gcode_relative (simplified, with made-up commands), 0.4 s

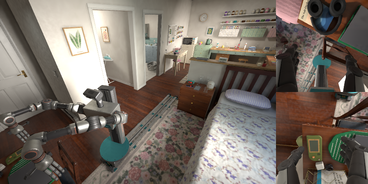R 532 -562 325, -1 3 -100, 15 99 3, 102, tips 0 -60 146, 23 60 147, 0 60 147, -23 60 147. L 679 48 409, 0 0 -100, 0 -100 0, 126, tips 0 76 145, 23 -74 147, 0 -74 147, -23 -74 147. Base. Camera 821 737 1195, -80 -30 -52, -32 94 -5

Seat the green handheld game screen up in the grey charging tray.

T1 G91 G1 X60.1 Y-45.6 Z-37.8 A0.1 B0.1 C-3.3 S105.1
T1 M100 (thumb) 0.0 -5.4 -1.2
T1 M100 (index) 0.0 2.1 -0.2
T1 M100 (middle) 0.0 2.1 -0.2
T1 M100 (ring) 0.0 2.1 -0.2
